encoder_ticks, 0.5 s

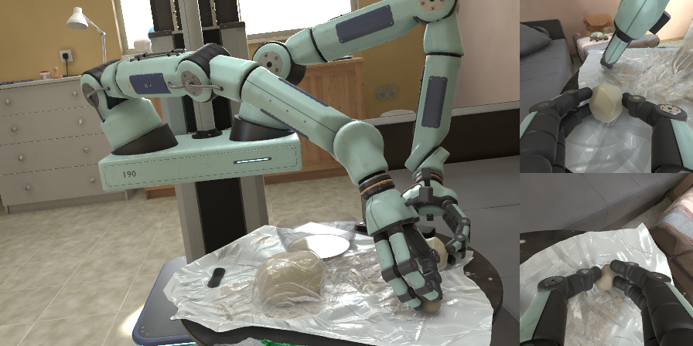R joints -45 97 5 41 135 -37 -50, 651 417 531, 50 28 -82, 73 -65 22, 15, tips 0 -19 176, 15 15 177, -15 22 178. L joints 66 51 3 120 88 66 -122, 495 474 532, 87 -25 -42, -27 -96 0, 45, tips 0 35 177, 15 -33 178, -15 -33 178. Torso joints 288. Camera 1416 198 950, -97 -4 -24, -1 99 -12
1536,3151,2105,2510,3585,1624,1480,15,0,-19,176,15,15,177,-15,22,178,2795,2629,2079,3418,3046,2803,664,45,0,35,177,15,-33,178,-15,-33,178,288

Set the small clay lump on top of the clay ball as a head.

1574,3046,2173,2645,3537,1679,1344,0,0,-17,175,15,16,177,-15,16,177,2795,2629,2079,3418,3046,2803,664,31,0,33,176,15,-30,177,-15,-30,177,288
